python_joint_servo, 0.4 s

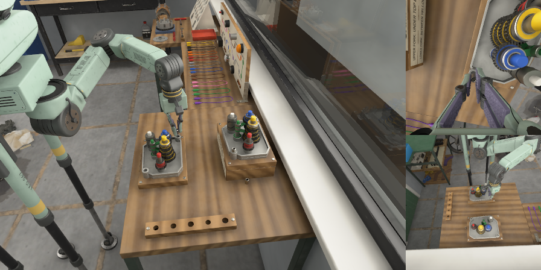R joints -71 106 77 125 70 91 22, 599 34 93, 0 0 -100, -98 -21 0, 9. Torso joints 618. Base. Camera 602 -745 708, 9 76 -65, 99 -15 -3
arm.servo_j([-1.239, 1.846, 1.352, 2.184, 1.220, 1.585, 0.384])
arm.gripper.move(0.009)
torso.move(0.618)
base.move(0.000, 0.000, 0.000)

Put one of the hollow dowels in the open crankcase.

arm.servo_j([-1.231, 1.840, 1.367, 2.187, 1.234, 1.576, 0.380])
arm.gripper.move(0.006)
